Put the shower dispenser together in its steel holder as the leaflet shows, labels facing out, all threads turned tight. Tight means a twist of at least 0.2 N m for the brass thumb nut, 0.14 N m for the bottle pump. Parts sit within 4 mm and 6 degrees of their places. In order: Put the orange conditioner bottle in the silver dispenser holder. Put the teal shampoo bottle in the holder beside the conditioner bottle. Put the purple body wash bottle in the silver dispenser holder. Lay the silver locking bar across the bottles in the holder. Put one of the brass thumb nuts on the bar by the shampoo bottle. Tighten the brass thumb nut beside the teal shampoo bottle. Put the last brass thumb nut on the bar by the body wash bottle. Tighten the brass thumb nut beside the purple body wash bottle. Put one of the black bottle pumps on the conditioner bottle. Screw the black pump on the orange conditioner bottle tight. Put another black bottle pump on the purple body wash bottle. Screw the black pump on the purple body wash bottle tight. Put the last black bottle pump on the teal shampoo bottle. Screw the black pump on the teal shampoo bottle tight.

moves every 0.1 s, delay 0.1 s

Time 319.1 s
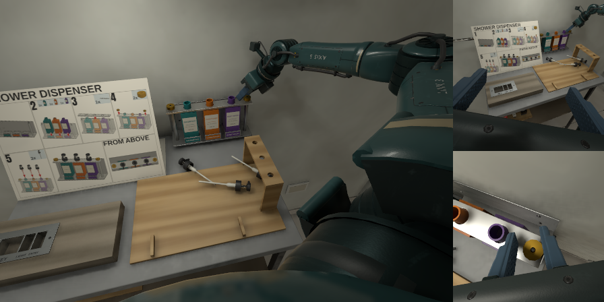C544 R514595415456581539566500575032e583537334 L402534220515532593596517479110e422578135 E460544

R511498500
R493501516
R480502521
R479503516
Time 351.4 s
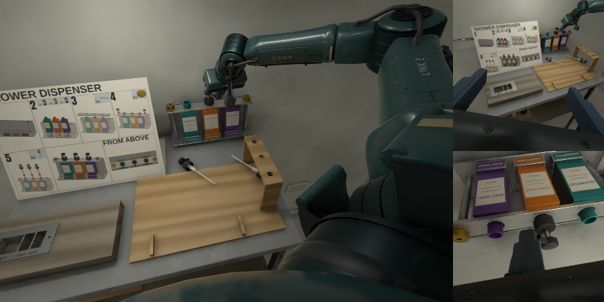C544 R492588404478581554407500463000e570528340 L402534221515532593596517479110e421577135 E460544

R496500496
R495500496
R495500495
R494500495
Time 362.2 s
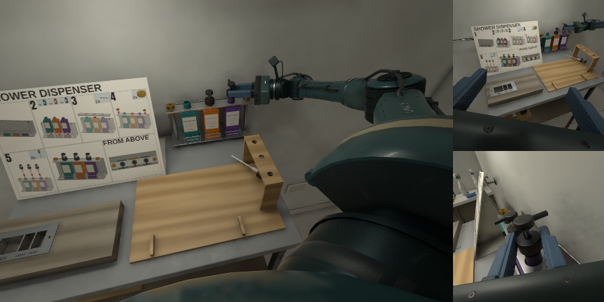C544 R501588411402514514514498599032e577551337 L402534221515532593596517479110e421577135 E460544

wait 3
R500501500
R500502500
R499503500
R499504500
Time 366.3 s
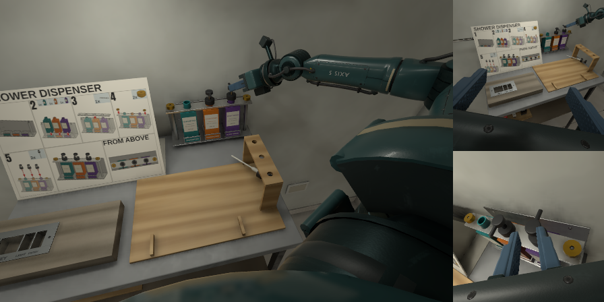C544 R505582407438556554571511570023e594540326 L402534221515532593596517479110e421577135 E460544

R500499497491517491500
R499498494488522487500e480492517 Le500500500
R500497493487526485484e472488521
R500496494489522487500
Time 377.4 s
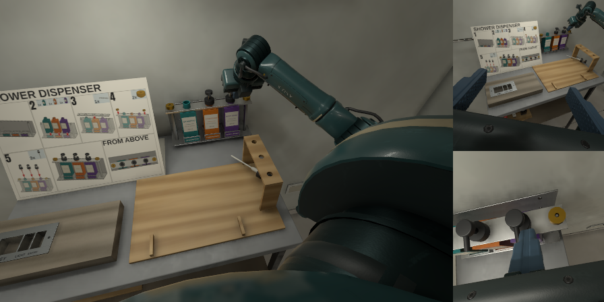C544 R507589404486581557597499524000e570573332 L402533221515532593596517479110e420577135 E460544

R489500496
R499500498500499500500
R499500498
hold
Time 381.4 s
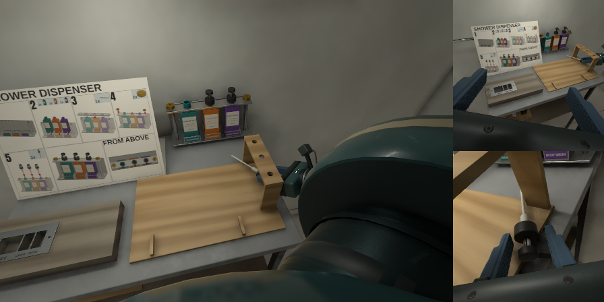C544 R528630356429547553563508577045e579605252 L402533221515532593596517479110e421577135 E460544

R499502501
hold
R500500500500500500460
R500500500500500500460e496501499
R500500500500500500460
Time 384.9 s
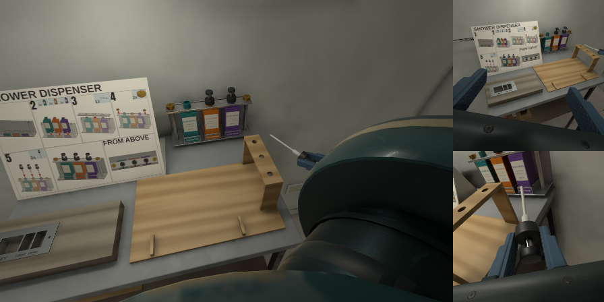C544 R553610357436530571575504566032e585598244 L402534221515532593596517479110e421577135 E460544

R470471524514523510500e440529502
R464475514501506500500e468519516
R459481505489492491500e496511531
R454488497482484486500
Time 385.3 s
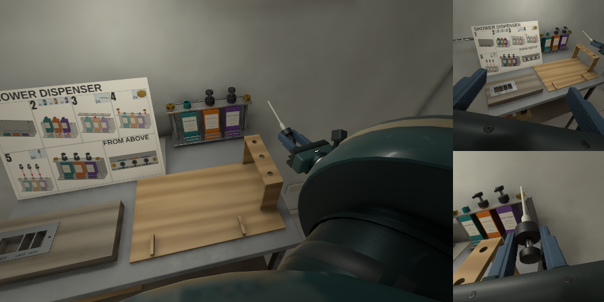C544 R540598368458510590591504542032e564610246 L402534221515532593596517479110e421577135 E460544

R449492490478480484500
R447493486476478482500
R447492486476477482500
R450490491476477482500
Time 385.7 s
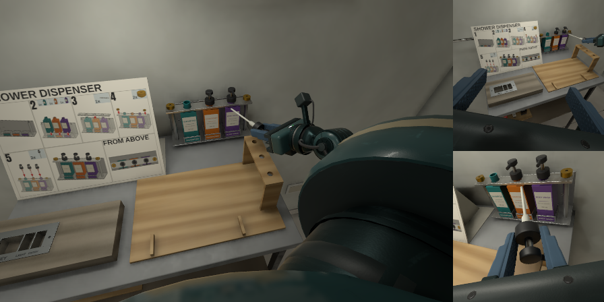C544 R519593365442546567576501565032e572611270 L402534221515532593596517479110e421577136 E460544

R455487497479477481500
R463484504489475477500e490454590
R470483509499473475500e485450574
R475482514504473476500e487445561
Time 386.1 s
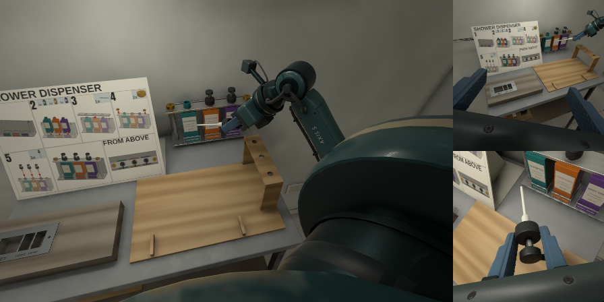C544 R499587363445578531551501586032e572595312 L402534221515532593596517479110e421577135 E460544

R479482518505475478500e478449550
R481481521505475478500e465459540
R480480523505473477500e453463534
R478478525506472476500e451460528
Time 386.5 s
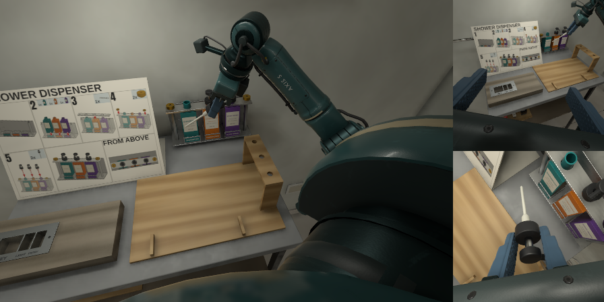C544 R490579371467592520512483598032e561574335 L402534221515532593596517479110e421577135 E460544

R477476526506472475500e457448524
R478475527507471474500e463441518
R478475528507471474500e459441511
R477476529507470473500e457445503
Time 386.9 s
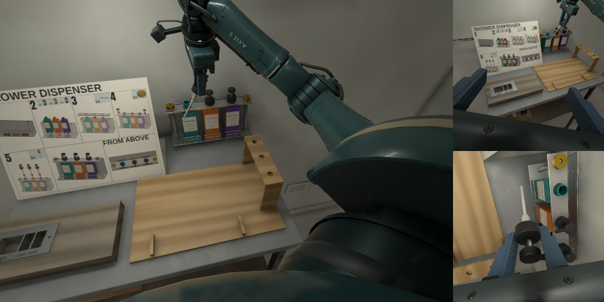C544 R480569382496598520463480591032e542553345 L402534221515532593596517479110e421577135 E460544

R477477528507469473500e456446496
R479481528506472476500e460455490
R483492527505482484500e465475489
R488503524503491493500
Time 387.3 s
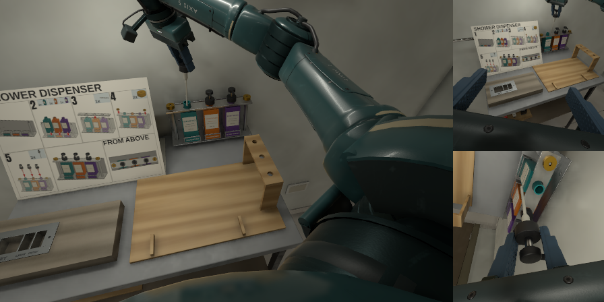C544 R471559394524591533424497564032e523530344 L402534221515532593596517479110e421577135 E460544

R492510518501496498500
R495510512500498500500
R497507505
hold
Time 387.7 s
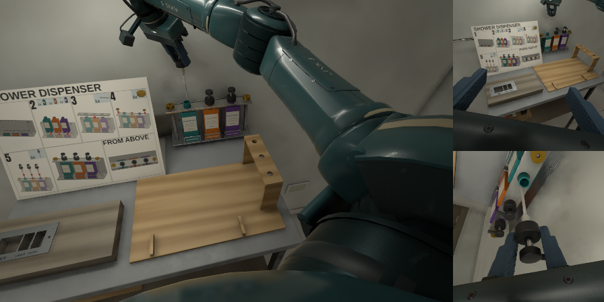C544 R468560402527589537418501558032e514528341 L402533221515532593596517479110e421577135 E460544

hold
hold
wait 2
R499501500
hold
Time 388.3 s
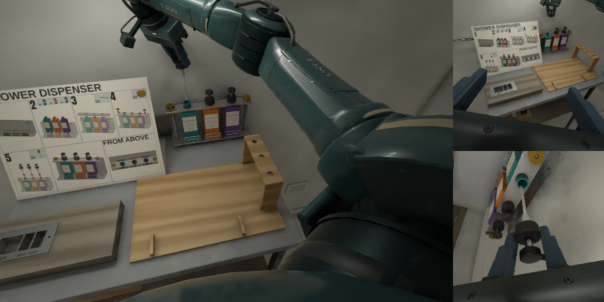C544 R468561402527589537418500558032e514529341 L402533221515532593596517479110e421577135 E460544

hold
hold
R500499501499500501500
R500500502499499503500
R500509501499499502500
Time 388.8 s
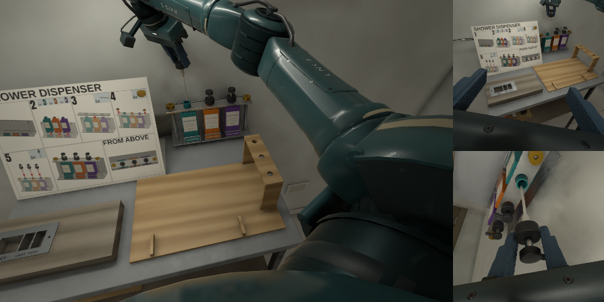C544 R468561403526589537418500558032e514529341 L402533221515532593596517479110e421577135 E460544

R501519501
R500524501
R500524500
R500527499
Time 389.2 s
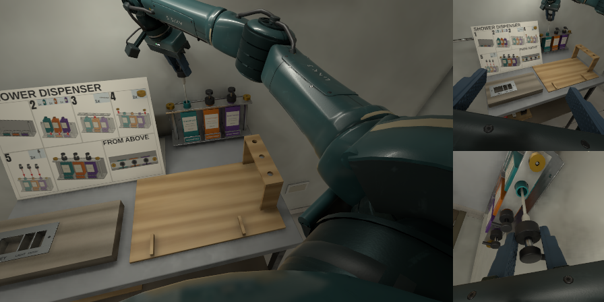C544 R468569403525590536418500557032e516532342 L402533221515532593596517479110e421577135 E460544

R500530500
R500532500
R500531500
R500525500
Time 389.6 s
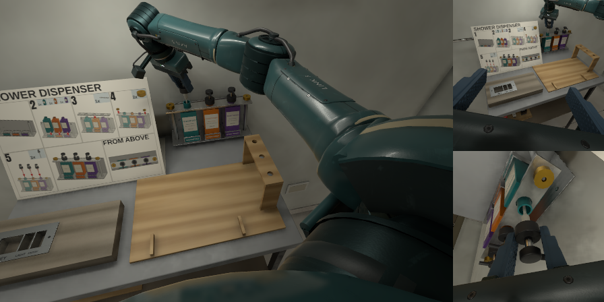C544 R468582403525590536418500557032e517538343 L402533221515532593596517479110e421577135 E460544

R500517500
R500509500
hold
hold
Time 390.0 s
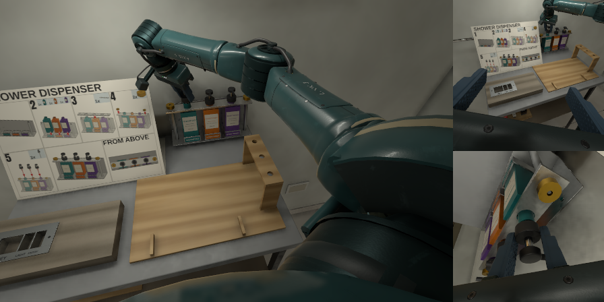C544 R468589403525590536418500557032e518542343 L402533221515532593596517479110e421577135 E460544

hold
hold
hold
R500499500
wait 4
R500500501
R500502501
R500503500
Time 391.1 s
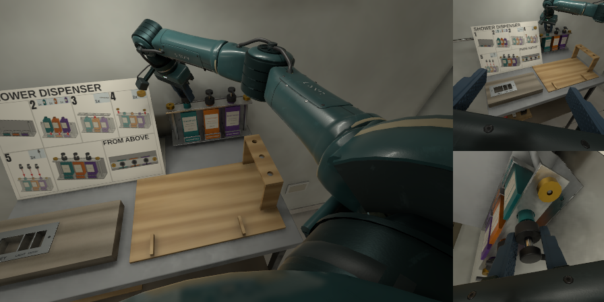C544 R468589403525590536418500557032e518542343 L402533221515532593596517479110e421577135 E460544

R500505500
R500505500
R500505500
R500504500
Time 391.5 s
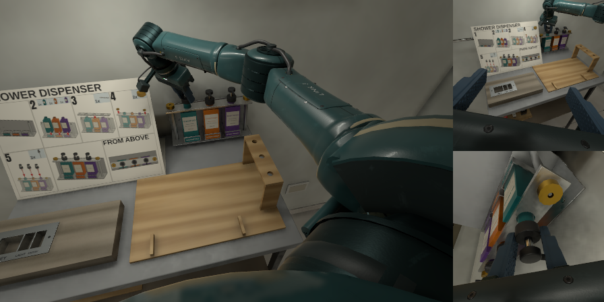C544 R468590403525590536418500557032e518543343 L402533221515532593596517479110e421577135 E460544

R500504500
R500505500
R500506500
R500500500
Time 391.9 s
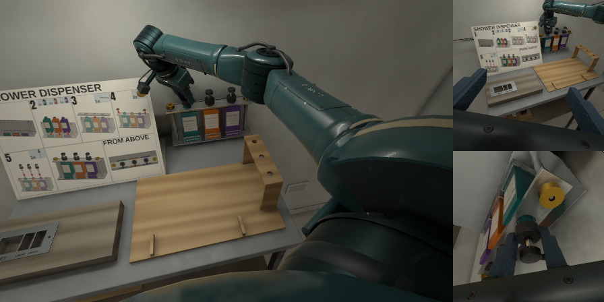C544 R468592403524590536418499557032e518544343 L402533221515532593596517479110e421577136 E460544

hold
hold
hold
hold
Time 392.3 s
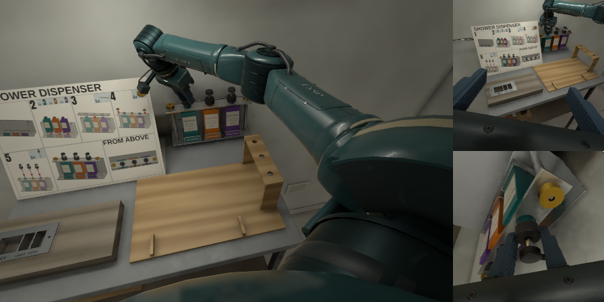C544 R468592403524590536418500557032e518543343 L402533221515532593596517479110e421577135 E460544

hold
R500500500500500500514
hold
hold
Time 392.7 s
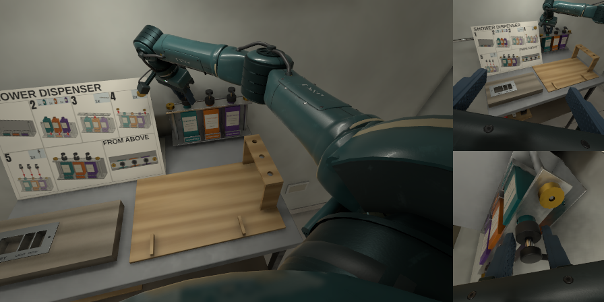C544 R468592403524590536418499557041e518543343 L402533221515532593596517479110e421577135 E460544

hold
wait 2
R498493498501496500500
R496486495502491500497
R496480492503485500500
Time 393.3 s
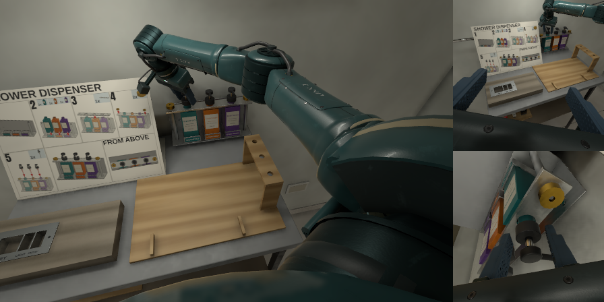C544 R467591403524590537416499555046e519543343 L402533221515532593596517479110e421577135 E460544

R497479490503480499489
R499484492504475499500
R500491494505472500485
R502495494505470500500
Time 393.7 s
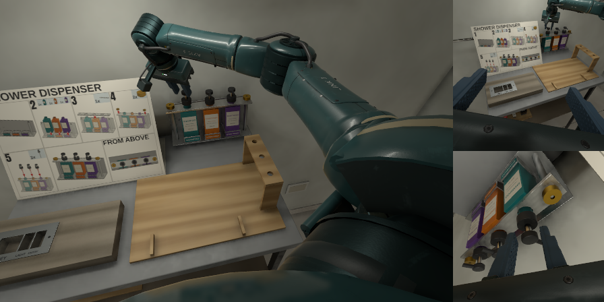C544 R466582399512587547404498528032e529540346 L402533221515532593596517479110e421577135 E460544

R503495493505470499485
R504495492505470499500
R504496492505471500489
R503497494504477500500
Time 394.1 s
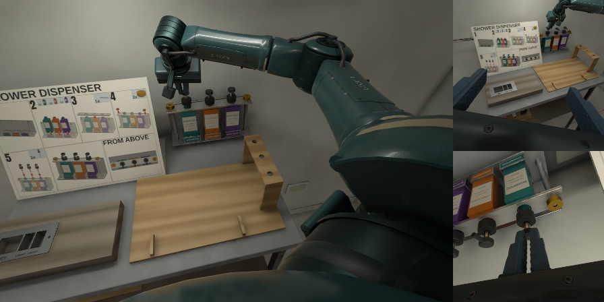C544 R467580396489583554402498483006e545540346 L402533221515532593596517479110e421577135 E460544

R502498495503484500500
R500499497501491500500
hold
hold
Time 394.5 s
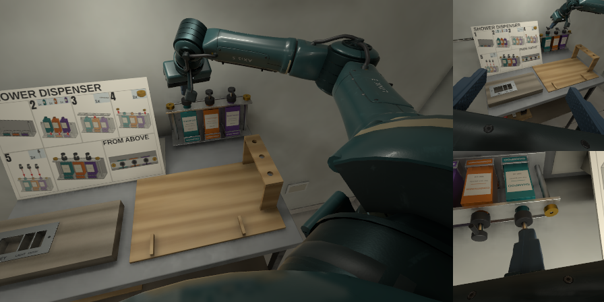C544 R468579394475581553409500458000e554541345 L402533221515532593596517479110e421577135 E460544

hold
hold
R493500509
R486500518
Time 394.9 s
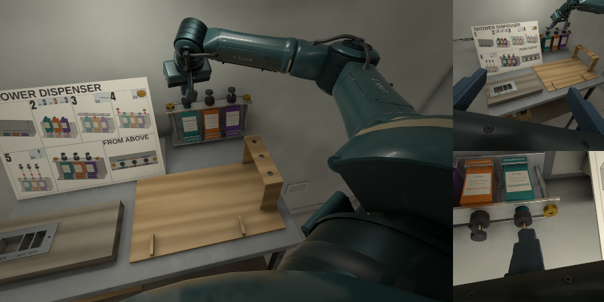C544 R468579395475581553409500458000e554541345 L402533221515532593596517479110e421577135 E460544

R483500521
R484500521
R484499521
R485500519
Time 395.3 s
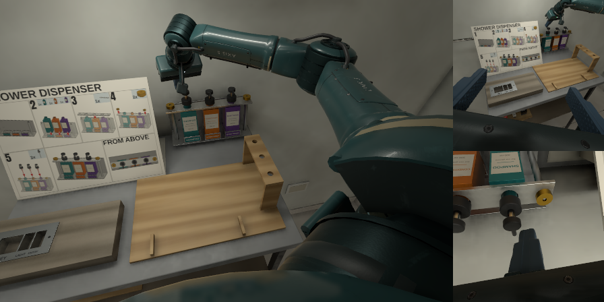C544 R461579404475581553409500458000e545541346 L402533221515532593596517479110e421577135 E460544

R491506511
R498512503
R501515500
R501515501
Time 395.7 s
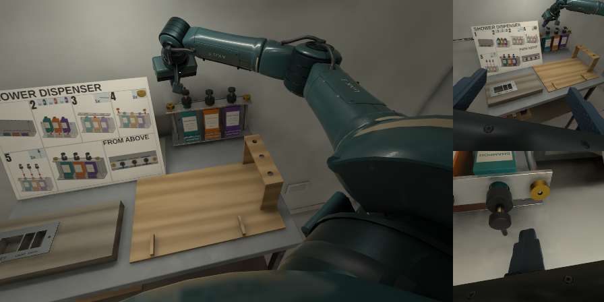C544 R457583407475581553409500458000e539542346 L402533221515532593596517479110e421577135 E460544

R504511506
R509506510
R518502512
R523501510
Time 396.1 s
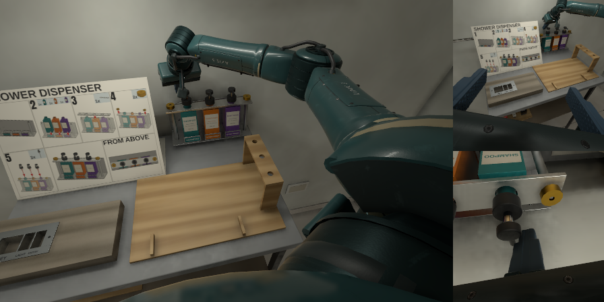C544 R460587410475581553409500458000e540544346 L402533221515532593596517479110e421577135 E460544

R526500502
R526501492
R522501484
R515501479
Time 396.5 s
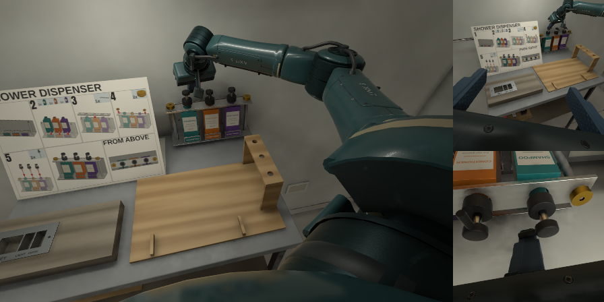C544 R471587410475581553409500458000e550544346 L402533221515532593596517479110e421577135 E460544

R508501475
R501501474
R490501476
R481501481
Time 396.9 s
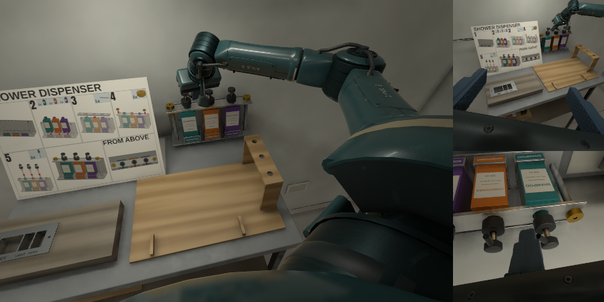C544 R473587399475581553409500458000e558544345 L402533221515532593596517479110e421577135 E460544

R474501489
R472500497
R475499508
R479499517
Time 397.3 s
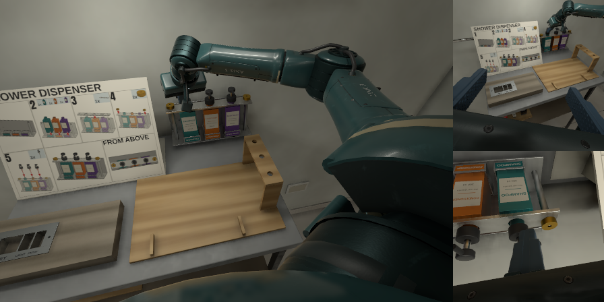C544 R463588396475581553409500458000e550545346 L402533221515532593596517479110e421577135 E460544

R486499524
R492498526
R502498526
R512500524
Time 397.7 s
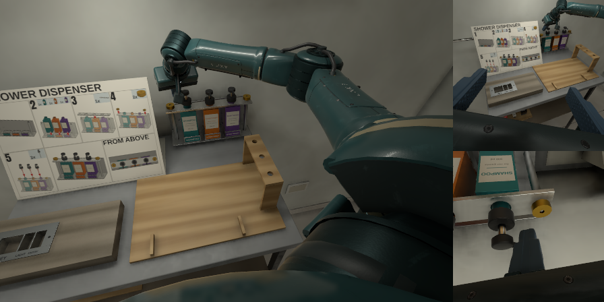C544 R458587406475581553409500458000e541545346 L402533221515532593596517479110e421577135 E460544

R521501518
R526501511
R527501500
R525501489
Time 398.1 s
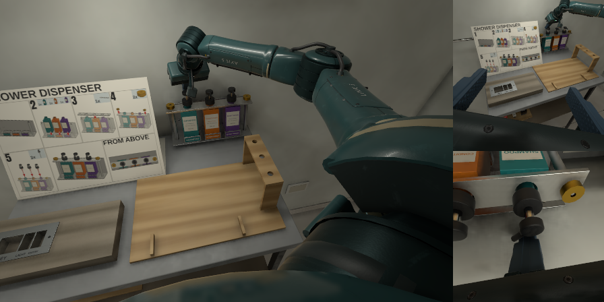C544 R467587412475581553409500457000e545545346 L402533221515532593596517479110e421577135 E460544

R520501481
R513501477
R505502474
R497502473
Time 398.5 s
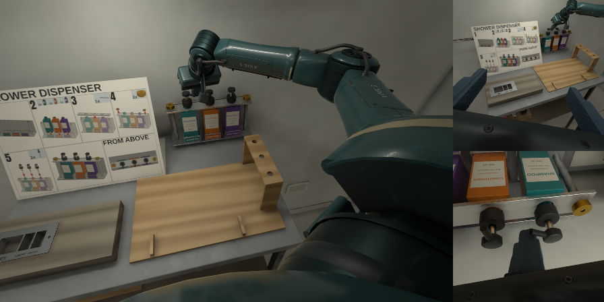C544 R474587404475581553409500458000e556545345 L402533221515532593596517479110e421577135 E460544

R487501477
R478500484
R473500493
R472500502
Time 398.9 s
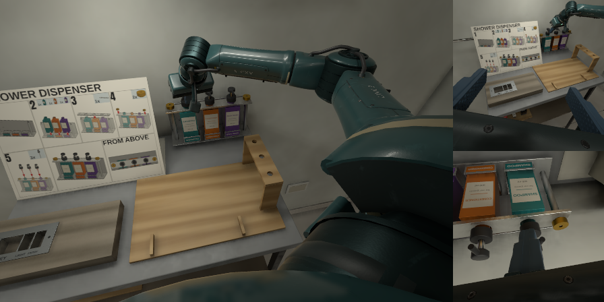C544 R468588396475581553409500458000e555545345 L402533221515532593596517479110e421577135 E460544

R476499511
R481499519
R488499524
R495498526
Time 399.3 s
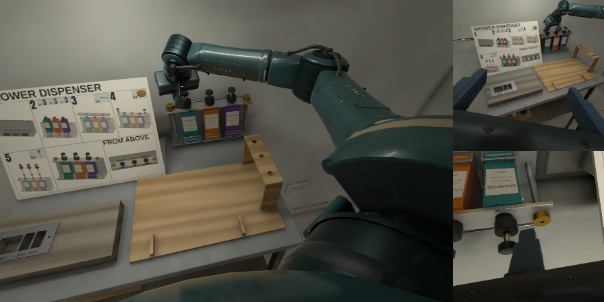C544 R458588401475581553409500458000e544545346 L402533221515532593596517479110e421577135 E460544

R506499525
R516501522
R524501516
R527501508
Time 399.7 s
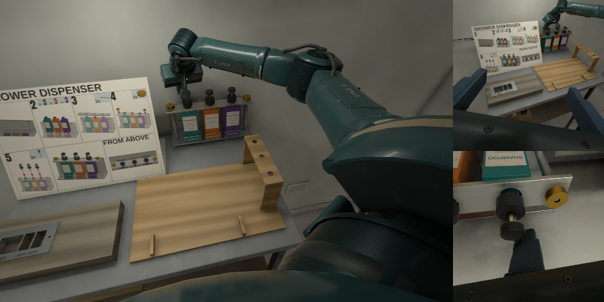C544 R462588411475581553410500457000e541545346 L402533221515532593596517479110e421577135 E460544

R527501496
R523501485
R516501479
R510501477
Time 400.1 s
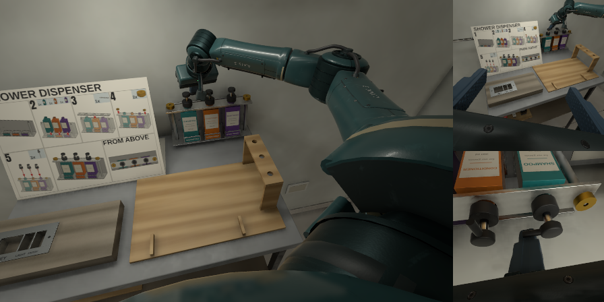C544 R472588408475581553409500458000e552545346 L402533221515532593596517479110e421577135 E460544

R505502478
R502501483
R500500490
hold
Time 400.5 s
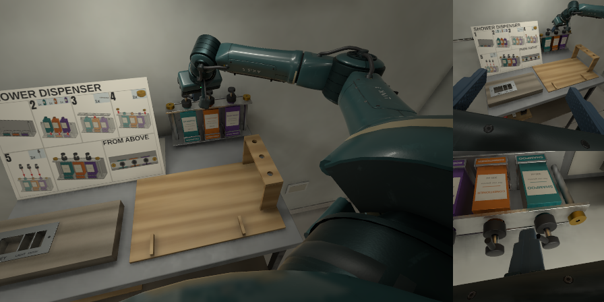C544 R474588400475581553409500458000e558545344 L402533221515532593596517479110e421577135 E460544

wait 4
R499500500
hold
R499500500
hold
hold
hold
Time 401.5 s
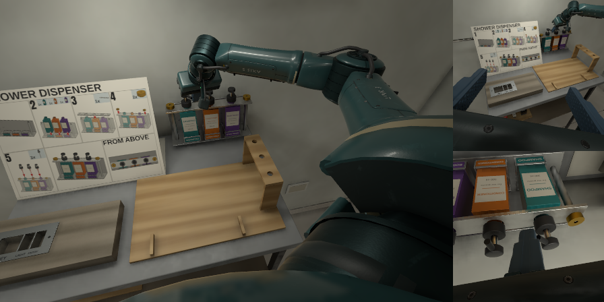C544 R474588400475581553409500458000e558545344 L402533221515532593596517479110e421577135 E460544

R498501498
R497501496
R496501495
R496501496
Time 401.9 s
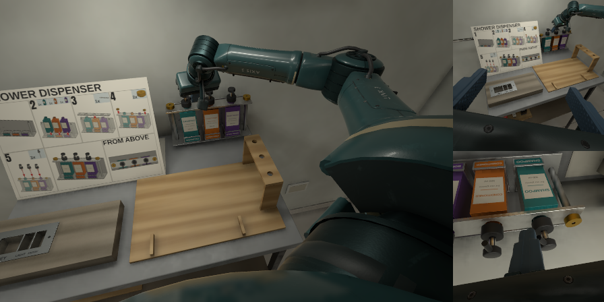C544 R473588399475581553409500458000e558545344 L402533221515532593596517479110e421577135 E460544

R495501496
R495500496
R495500496
R494500496
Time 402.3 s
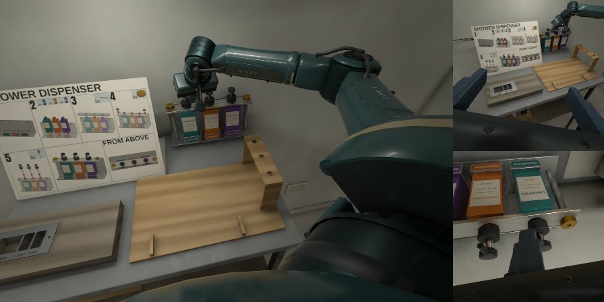C544 R472588398475581553409500458000e557545345 L402533221515532593596517479110e421577135 E460544

R494500496
R494500496
R493500495
R492500495
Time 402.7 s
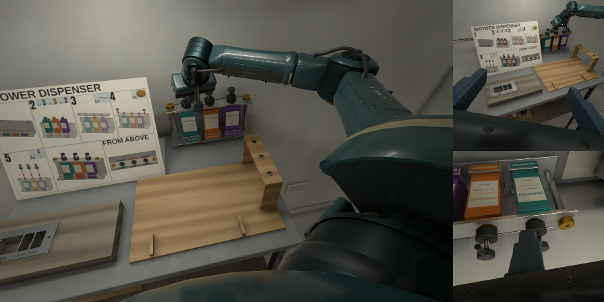C544 R471588397476581554409500458000e556545345 L402533221515532593596517479110e420577135 E460544

R492500495e496497501
R491500495
R490500495
R490500495
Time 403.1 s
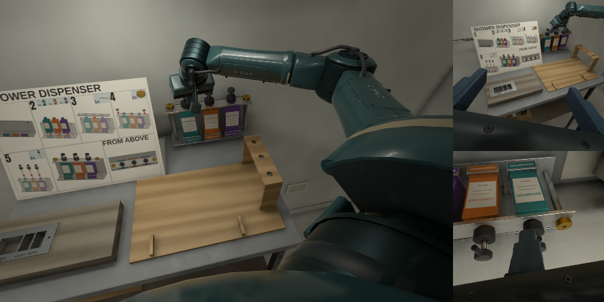C544 R470589396476581554409501459000e555545345 L402533221515532593596517479110e420577135 E460544

R489500495
R499500500500500500500
R499500498500499500500
R498500498
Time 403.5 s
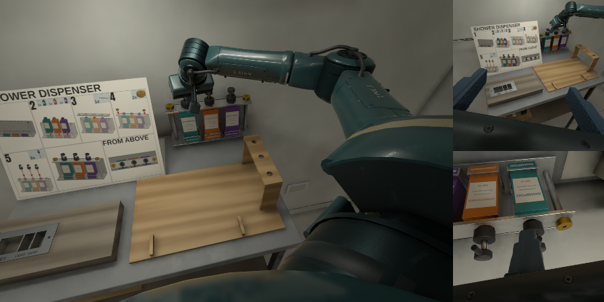C544 R470589397477581554408501460000e554545345 L402533221515532593596517479110e421577135 E460544

hold
hold
hold
R500493493499498501500
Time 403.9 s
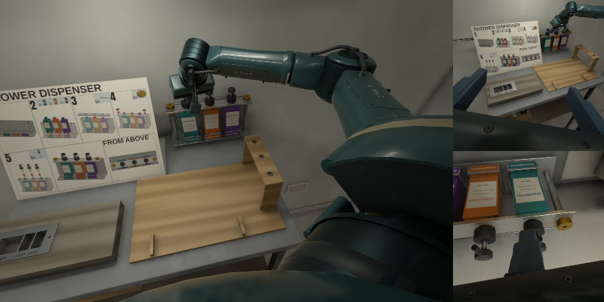C544 R470589397477581554409501459000e555545345 L402533221515532593596517479110e421577135 E460544

R505486489499498501510
R510478485500498501507
R517477484500499501519
R522484486
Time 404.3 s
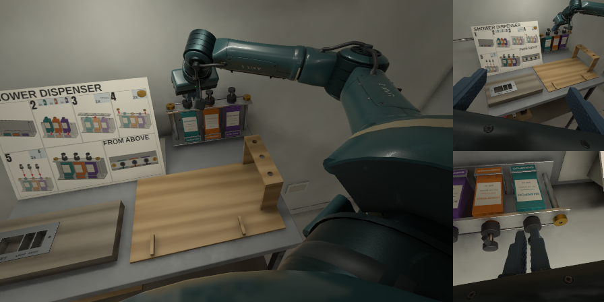C544 R474582392475581553410500457004e559543345 L402534221515532593596517479110e421577136 E460544

R523490488500500500529
R523492489
R524492489500500500525
R524493489
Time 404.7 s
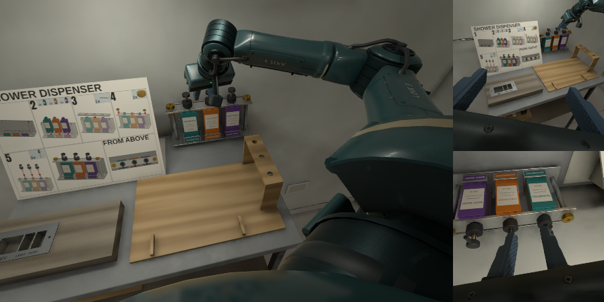C544 R484578386475581553410500457037e569541341 L402534221515532593596517479110e421577135 E460544

R524494489500500499521
R524493488
R524493489500500500513
R520495491
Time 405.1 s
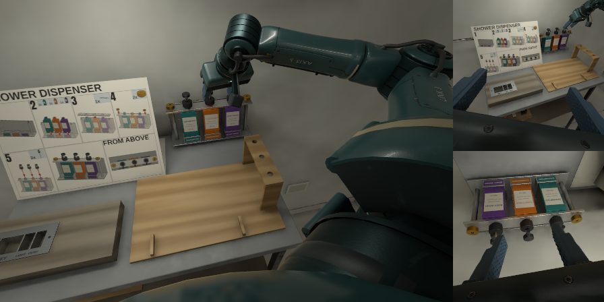C544 R494574381475581553410500457067e580540336 L402534221515532593596517479110e421577135 E460544

R514497493
R506498497
hold
R500500500
